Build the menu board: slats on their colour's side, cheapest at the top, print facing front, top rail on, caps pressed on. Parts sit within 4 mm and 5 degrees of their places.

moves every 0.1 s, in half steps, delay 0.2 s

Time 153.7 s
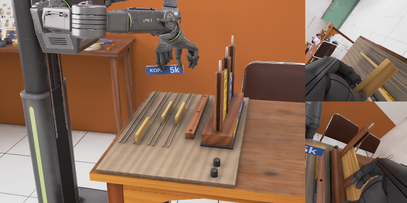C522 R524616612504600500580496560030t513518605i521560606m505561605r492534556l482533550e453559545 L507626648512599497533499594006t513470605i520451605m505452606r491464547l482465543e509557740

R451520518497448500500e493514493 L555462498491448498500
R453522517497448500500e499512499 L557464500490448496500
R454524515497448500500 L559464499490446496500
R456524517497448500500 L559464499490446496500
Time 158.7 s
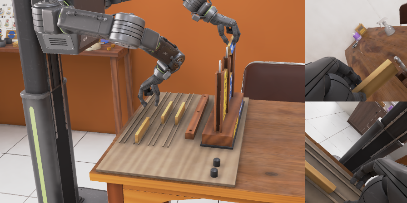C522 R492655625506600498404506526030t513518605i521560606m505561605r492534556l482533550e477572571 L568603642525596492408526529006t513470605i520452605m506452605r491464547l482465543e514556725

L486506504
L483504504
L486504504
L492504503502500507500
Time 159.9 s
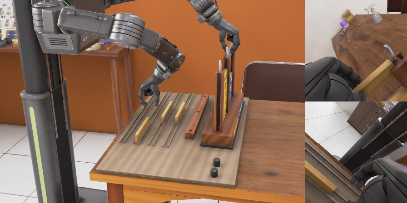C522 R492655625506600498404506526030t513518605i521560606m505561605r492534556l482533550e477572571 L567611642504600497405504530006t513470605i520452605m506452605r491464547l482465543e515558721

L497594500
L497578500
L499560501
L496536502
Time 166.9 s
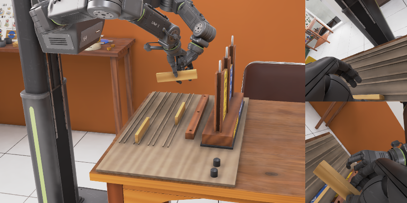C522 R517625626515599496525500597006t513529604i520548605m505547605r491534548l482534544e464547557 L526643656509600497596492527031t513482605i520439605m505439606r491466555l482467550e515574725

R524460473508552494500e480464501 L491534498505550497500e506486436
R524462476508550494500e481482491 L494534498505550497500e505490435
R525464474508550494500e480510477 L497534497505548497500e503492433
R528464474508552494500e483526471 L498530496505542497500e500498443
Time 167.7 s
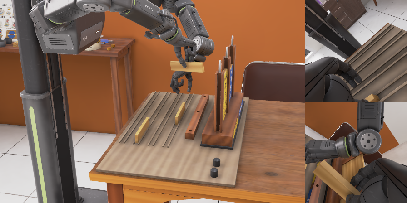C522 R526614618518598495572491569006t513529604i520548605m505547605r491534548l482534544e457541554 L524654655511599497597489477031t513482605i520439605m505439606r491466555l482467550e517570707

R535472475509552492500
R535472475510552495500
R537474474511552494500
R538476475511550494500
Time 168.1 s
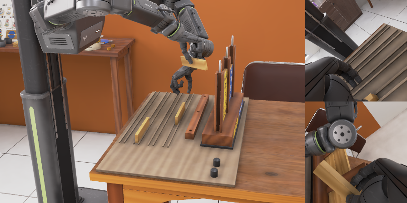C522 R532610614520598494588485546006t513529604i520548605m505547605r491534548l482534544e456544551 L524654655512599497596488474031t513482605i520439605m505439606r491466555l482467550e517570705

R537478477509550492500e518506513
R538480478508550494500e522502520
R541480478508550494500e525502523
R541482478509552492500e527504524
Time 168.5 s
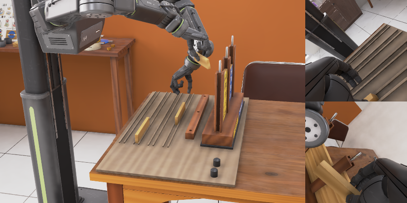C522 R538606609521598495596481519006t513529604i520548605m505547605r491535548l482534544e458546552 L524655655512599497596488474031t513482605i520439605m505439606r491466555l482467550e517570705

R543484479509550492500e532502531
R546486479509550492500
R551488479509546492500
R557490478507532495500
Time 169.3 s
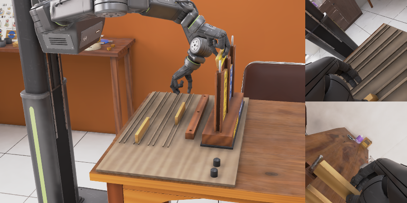C522 R554603602523597493593476474006t513529604i520548605m505547605r491535547l482535543e467547560 L524655655512599497596488474031t513482605i520439605m505439606r491466555l482467550e517570705

hold
hold
hold
R499502501501496499500 L492506479
R496504502501492499500 L485514454
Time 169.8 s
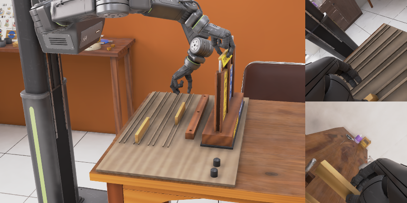C522 R557602601523597493593476473006t513529604i520548605m505547605r491535547l482535543e468548562 L524654655512599497596488474031t513482605i520439605m505439606r491466555l482467550e517570706

R496506502503488500500 L476524428
R494506500503488500500 L472528411e485536414
R496506502 L473528417e483536420
R496506502t500515495m500492496r500501500 L479522433e482526436
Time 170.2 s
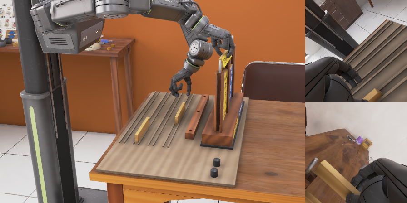C522 R556603602524597495594475476006t513529604i520548605m505547605r491535547l482535543e467548561 L523656650512599497596488474031t513482605i520439605m505439606r491466555l482467550e516573701

R495506503 L485512460497498500500
R492506503 L490504481
R490506505
R488506505
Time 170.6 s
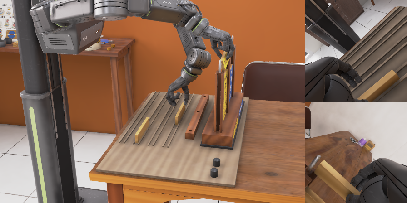C522 R556604601524597497595476479006t513529604i520548605m505547605r492536547l482535543e467549560 L520660638511599497596488474031t513482605i520439605m505439606r491466555l482467550e514577690

R485506505
R486504504
R490506502502500507500
R497508503505500515500e506492511
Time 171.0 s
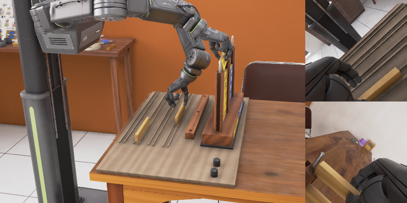C522 R555605602524597497595476479006t513529604i520548605m506547605r492536547l482535543e466550559 L519661637511599497596488475031t513482605i520439605m505439606r491466555l482467550e514578689

R506512500509500526500
R513518498510500533500
R514528496509500532500
R511538499507498528500
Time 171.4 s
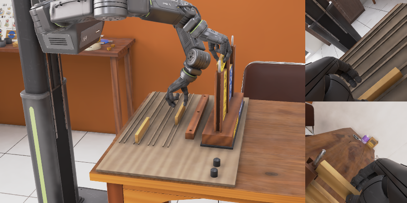C522 R554607602518598499596482478006t513529604i520548605m506547605r492536547l482535543e467549560 L519661637511599497596488475031t513482605i520439605m505439606r491466555l482467550e514578690

R506536500505498518500
R501528501
R499516501
hold
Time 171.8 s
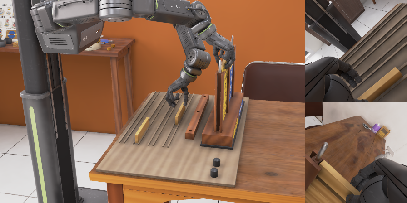C522 R556612602502600503598499478006t513529604i520548605m506547605r492536547l482535543e470551563 L519661637511599497596488475031t513482605i520439605m505439606r491466555l482467550e514578690

hold
L499500501
hold
hold
R499498501t500512496i499494498m499495498 L501518501501502499500t500495500i500503500m500504500
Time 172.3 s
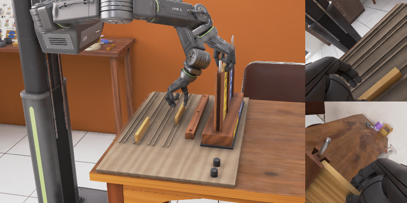C522 R556614602500600504598501478006t513529604i520548605m506547605r492536547l482535543e471553564 L519661637511599497596488475031t513482605i520439605m505439606r491466555l482467550e514578690

R499496501t500504499i500498499m500498499 L501534501t500493500i500505500m500506500
Rt500499500i500501500m500501500 L503544503i500505500m500506500
Rt500499500i500501500m500501500 L503538503t500494499i500505500m500507499
Rt500498500i500502500m500502500 L500526503t500494499i500505500m500506499
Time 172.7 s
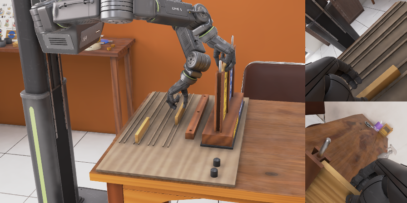C522 R556614602500600504598501478007t513528605i520548605m506548605r492536547l482535543e471553564 L520664637512599497596488474022t513478605i520443605m505444606r491466555l482467550e513579689

R496492502t500498500i500502500m500502500 Lt500495500i500505500m500506500
R493468502500498500500t500495500i500506500m500507500r500499501l500499501 Li500506500m500505500
R488444505500494500500t500491500i500510500m500511500r500500503e490472496 Lt500501500i500506500m500501500
R471444509500480500500t500493500i500509500r500499503l500498504 L496500502i500506500
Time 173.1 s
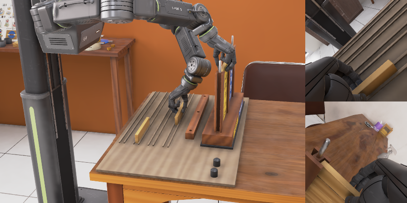C522 R556614602500600504598501479012t513525605i520551606m506550605r492536547l482535543e471553564 L520668637512599497596488474010t513472605i520449606m505450606r491466555l482467550e512583687

R453458514499466499500r500498504l500499503 Lt500495499i500502499m500503499
R437476516500456497500r500499505l501499505 Lt501487497i499503498m500506498r500500499l500500499
R432486517500450497500r500499504 L496494502t502481494i499506497m500508497r500500498l501500498
R429494517500448500500r500500503l501499503 L496476502500494500500t502481493i498508497m499508496
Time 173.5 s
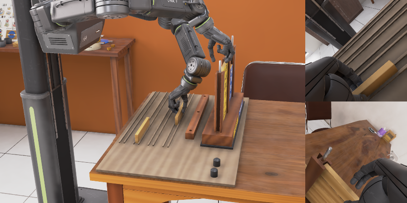C522 R551606603500600503599500490030t513518605i520560606m506560605r492534551l481533546e468548561 L520668637512599497596488474009t513473605i520452606m505452605r491466555l482467550e512583687

R429500517500448500500 L497454503499486499500m499509496r500500498l501500498e512468519
R429504517500448500500r500500501l500500501e460508461 L497444503496472499500r500500498l501500498e516458533
R430506515499448499500e461510463 L497444503494460500500i499509496r500500498e517458544
R433510512499448499500e463512467 L496448504493452502500t501484494m499510495r500500498l500500498
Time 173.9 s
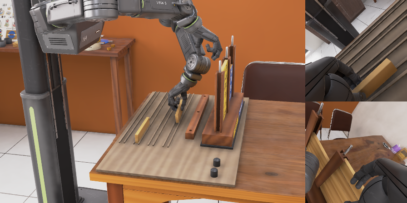C522 R541605605500600503598499517030t513518605i520561606m506561605r492534555l482532550e461549553 L519664637512599497597487478006t513470604i519451606m505452606r491466553l483467548e513581689

R434514511500448500500 L498450506493450502500
R435518509500448500500 L499450507492448500500i498509497r500500498l500500498
R435520509500446500500 L502452507492448500500
R437522508501446499500 L503450508492448500500r500499498l500499499e506466559
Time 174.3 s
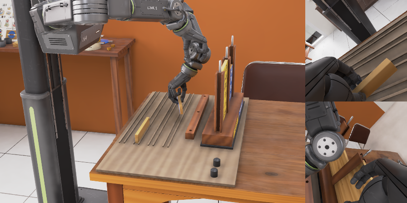C522 R530607607500600502590499544030t513517605i520561606m506561605r492534555l482533550e454550547 L519656638513599497599487503006t513470604i520452605m505452606r492466551l482467545e516575696

R437524508501448499500 L503450508492448500500e505464555
R439528505500448500500e481522486 L506450508492446500500e502464555
R441530503500448500500e481532483 L508452509492446500500e496466555
R442530505499448499500 L509452511492448500500r500499499l500499499e497468554
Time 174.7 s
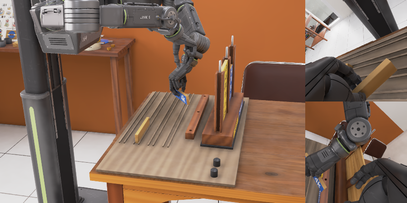C522 R521611608500600503573498568030t513517605i520561606m506561605r492534555l482533550e449555543 L520649639514599497594487532006t513470604i520451605m505452606r492465549l482466544e517569706

R444532503499448499500 L509452511492448500500e495466554
R445536502499448499500 L510452509490448502500e493464550
R448538502500446500500 L510452509490448502500
R448540502500446500500 L513450509490448502500
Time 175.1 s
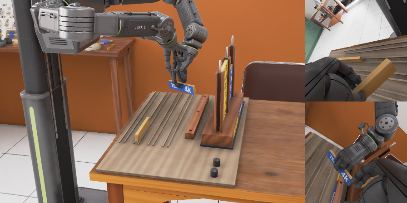C522 R512616608500600502551498586030t513517605i520561606m506561605r492534555l482533550e445559540 L522641640515599496581489558006t513470604i520451605m505452606r492465548l482465543e517563715

R449540500500446500500 L515452510492448500500
R452542500500448500500 L518454510492448500500
R453542498500448500500 L518454510492448500500
R456544498499448499500 L518456510490448502500
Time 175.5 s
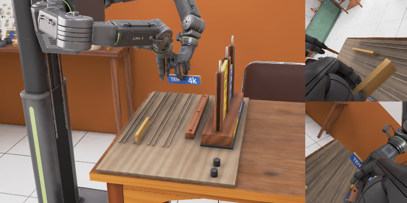C522 R504622608500600502525498597030t513517605i520561606m506561605r492534555l482533550e444565539 L524634641516599496561493579006t513470604i520451605m505452606r492464548l482465543e515557722

R457544497499448499500 L520454510489448501500e483460531
R459546495499448499500 L520456510489448501500e483464528
R460546497500448500500 L523456510490448499500e483468525
R463546496500448500500e519520512 L523458507490448502500e484470521
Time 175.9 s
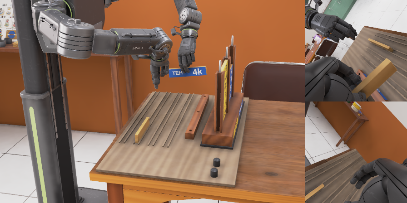C522 R497629607500600501496499600030t513517605i520561606m506561605r492534555l482533550e444570539 L528627643517599496536498593006t513470604i520451605m505452606r492464548l482465543e512550728

R464546495500448500500 L525458508490448502500e484470518
R467546495499448499500 L526460507490448502500e485470514
R469546496499448499500 L526460507489448501500e488480513
R473548494499448499500 L527462506489446501500e493498520
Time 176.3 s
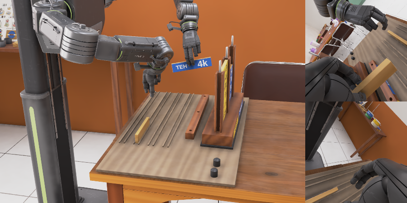C522 R492637607500600502469498595030t513517605i520561606m506561605r492534555l482533550e446573540 L532621644517598495509503600006t513470604i520451605m505452606r492464548l482465543e510544732

R474546496500448500500 L530464505489446501500e497520527
R476546494499448501500 L533464505489446501500e500526524
R478546494497448500500e538506526 L536466505489446501500
R481546494497448500500e546488530 L536466502489446501500
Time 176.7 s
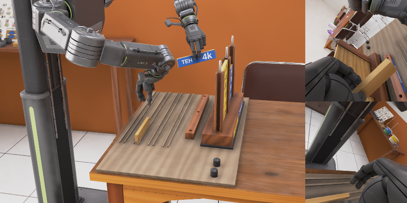C522 R487645606500600501443499582030t513517605i520561606m506561605r492534555l482533550e449577543 L536615645518598495480508598006t513470604i520452605m505452605r492464548l482465543e508543735

R483544495499446499500e550480534 L536468502489446501500
R487542494500448500500e552480538 L537468501487448499500
R488540492500448500500e549486538 L538472502487448499500
R491540495500448500500e551488542 L540474501489448501500t500484495r500499499
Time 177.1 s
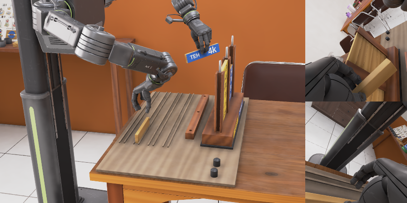C522 R485652605500600501422499562030t513517605i520561606m506561605r492534555l482533550e455576547 L542610645519598495453513587006t513470604i520452605m505452605r492464548l482465543e508546737

R494538495499448499500e545492540 L541476499489448501500
R496532496499456499500 L542476498489446501500
R497524495499466499500 L541478496489446501500
R497514497499478499500 L542480495489448501500
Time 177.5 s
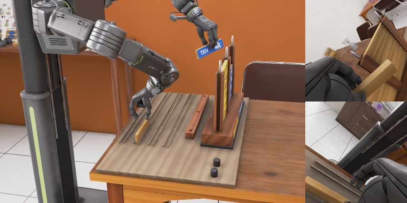C522 R483658604500600501408499538030t513517605i520561606m506561605r492534555l482533550e463574553 L549606645520598494431518570006t512471605i520452605m505452605r492464547l482465543e509547736

L544484493489448501500
L548486492487450499500e516500452
L552488490490452499500
L559490488493466499500
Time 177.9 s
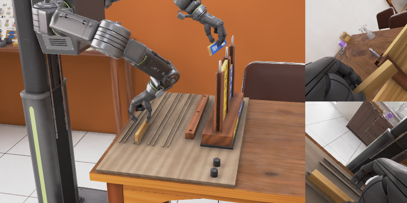C522 R483661603500600500404500527030t513517605i520561606m506561605r492534555l482533550e466575556 L556603644520598494414521546006t512471605i520452605m505452605r492464547l482465543e511548731

L561494485496480499500
L546494487
L528496493
L510498498
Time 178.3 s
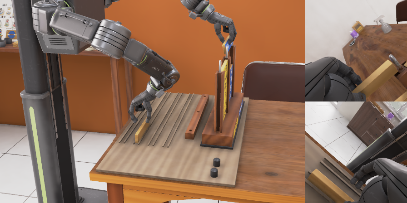C522 R483661603500600500404500526030t513517605i520561606m506561605r492534555l482533550e466575556 L566602642521597494407522529006t512471605i520452605m505452605r492464547l482465543e513548724

hold
hold
hold
R500518500t500506500i500494500m500495500 L496506502
R501536499 L492514503501500501500
